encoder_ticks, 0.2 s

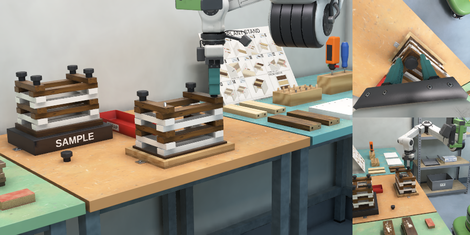R joints 63 107 -102 111 -78 74 168, 729 -60 977, 0 0 -100, -84 55 0, 43. Torso joints 387. Base. Camera -577 856 1280, 83 -50 -23, -52 -85 -3
2770,3261,892,3316,1160,2884,3956,43,387,0,0,2048

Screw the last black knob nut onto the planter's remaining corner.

2769,3261,892,3314,1160,2885,3955,43,387,0,0,2048
